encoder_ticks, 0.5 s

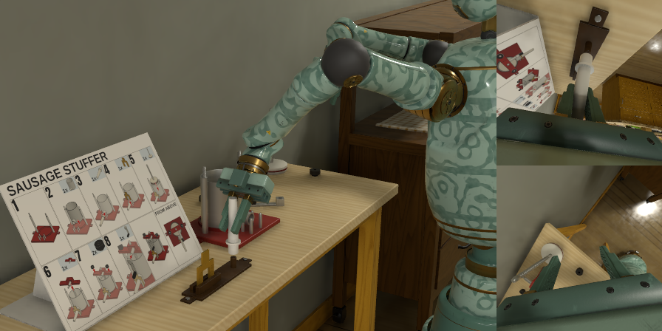R joints 93 11 -71 63 -143 109 38, 630 -51 196, 23 13 -96, -39 -90 -21, 71. L joints 16 114 -50 112 -144 82 -69, 242 681 105, -18 64 -74, -96 -28 0, 19. Torso joints 329. Base. Camera -857 1684 727, 69 -66 -31, -69 -72 0
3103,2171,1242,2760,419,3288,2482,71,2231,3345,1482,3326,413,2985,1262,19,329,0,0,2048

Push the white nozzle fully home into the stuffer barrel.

3104,2171,1242,2762,419,3289,2482,71,2258,3370,1480,3337,434,2995,1235,0,329,0,0,2048
